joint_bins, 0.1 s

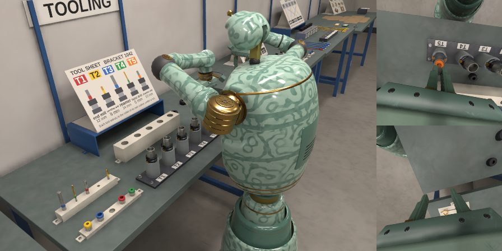R joints 115 89 -85 113 -134 138 -114, 371 -459 1068, 1 1 -100, 100 -4 1, 54. L joints 116 -9 -99 88 136 -94 116, 376 -125 996, -1 -1 -100, 11 99 -1, 9. Torso joints 290. Base. Camera -358 976 1602, 53 -69 -48, -80 -59 -4

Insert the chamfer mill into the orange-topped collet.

128 128 128 128 128 128 128 126 128 128 128 128 127 128 128 64 128 128 128 128
